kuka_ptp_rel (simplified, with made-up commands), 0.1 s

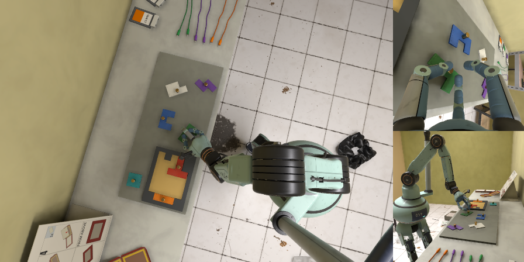R joints -39 32 136 50 -52 51, 434 198 64, 80 -7 -60, 22 -89 40, 26, tips 0 -21 147, 18 10 147, -18 11 146. Torso joints 286. Camera 342 231 1023, 7 -7 -100, -75 -66 0

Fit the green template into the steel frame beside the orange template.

PTP_REL {A1 0.09, A2 0.57, A3 -0.13, A4 -0.34, A5 -0.26, A6 0.42}
GRIP(26.3)
